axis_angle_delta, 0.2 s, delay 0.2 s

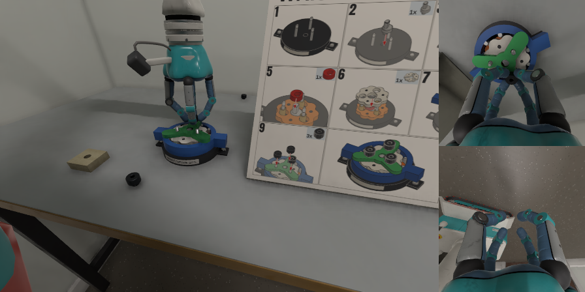R -155 -412 451, -1 0 -100, -89 45 1, 30, tips 0 -22 123, 21 0 123, 0 22 123, -21 0 123. L 374 269 884, 0 0 -100, -65 76 0, 15, tips 0 14 123, 15 0 122, 0 -14 123, -14 0 123. Base. Head 34 34. Camera 150 50 1020, 68 47 -57, 56 -83 0

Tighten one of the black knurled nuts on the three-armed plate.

right position: 0.0 0.0 0.0; rotation: 0.06 1.00 -0.03 0.1; thumb: 0.0 0.0 0.0; index: 0.0 0.0 0.0; middle: 0.0 0.0 0.1; ring: 0.0 0.0 0.0
left position: 0.0 0.0 0.3; rotation: 0.00 0.00 1.00 49.7; gripper: 2.4; thumb: 0.0 0.5 0.0; index: 0.4 0.0 0.0; middle: 0.0 -0.5 0.0; ring: -0.4 0.0 0.0
base: 0.0 0.0 0.0
head: -0.1 0.0
